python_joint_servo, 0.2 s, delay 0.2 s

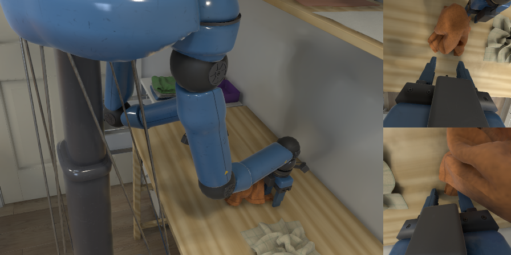R joints -15 11 82 4 -91 -163, 488 -90 795, 0 8 -100, 3 100 8, 48. L joints -49 -14 133 -14 -101 34, 321 16 943, 37 -6 -93, -18 -98 0, 52. Torso joints 727. Base. Camera -253 -819 1665, 41 75 -52, 90 -44 7
right.servo_j([-0.262, 0.184, 1.427, 0.073, -1.588, -2.843])
right.gripper.move(0.048)
left.servo_j([-0.862, -0.247, 2.319, -0.244, -1.764, 0.597])
left.gripper.move(0.052)
torso.move(0.727)
base.move(0.000, 0.000, 0.000)

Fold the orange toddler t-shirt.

right.servo_j([-0.271, 0.184, 1.421, 0.085, -1.576, -2.836])
right.gripper.move(0.024)
left.servo_j([-0.862, -0.244, 2.317, -0.244, -1.766, 0.597])
